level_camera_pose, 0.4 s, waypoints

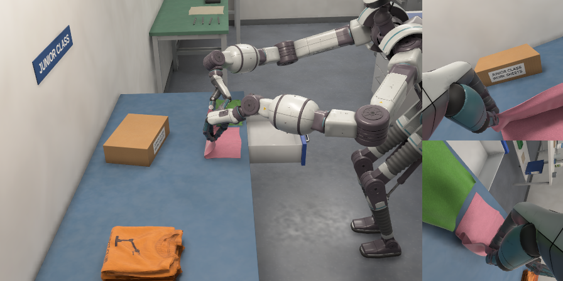R -33 995 1947, -53 68 -51, 83 28 -48, 0, tips 20 50 154, 25 65 155, 6 60 154. L -31 979 1703, -25 94 25, 97 25 2, 0, tips 19 -47 154, 26 -62 154, 5 -60 154. Base. Camera 1892, -2 51 86, 100 4 0
R492749737447568449583528452000t500500500i500500500m500500500 L492745676475594525597525502000t500500500i500500500m500500500 B500500500

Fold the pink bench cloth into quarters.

R499753737440562449580537452000t504529488i503480491m500493496 L500749676462589525592539502000t506472489i503518492m501508495
